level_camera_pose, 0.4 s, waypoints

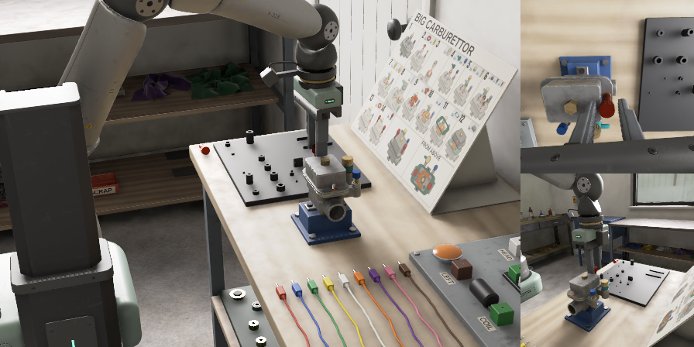R 82 654 1440, 0 100 0, -33 0 94, 27. Camera 1649, -2 44 90, 100 3 0
R520663610500600500467500594027

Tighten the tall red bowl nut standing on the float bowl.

R520663610500600500467500595018
